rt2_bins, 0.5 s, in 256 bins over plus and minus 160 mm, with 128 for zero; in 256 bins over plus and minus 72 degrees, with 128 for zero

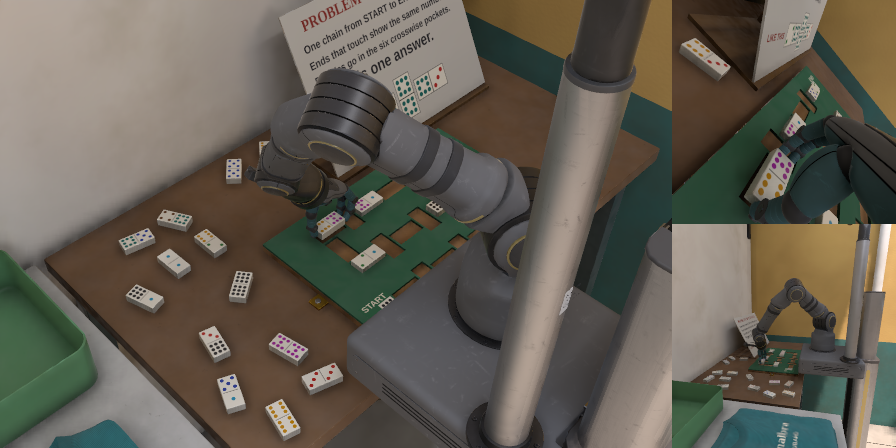R 418 -20 38, 0 0 -100, -1 -100 0, 49, tips 13 8 105, 18 69 105, 4 70 105. Base. Camera -298 670 1017, 51 -50 -70, -70 -71 0

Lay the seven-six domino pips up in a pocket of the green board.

0 128 127 121 128 128 126 148 128 129 127 128 127 128 128 128 128 128 128 128
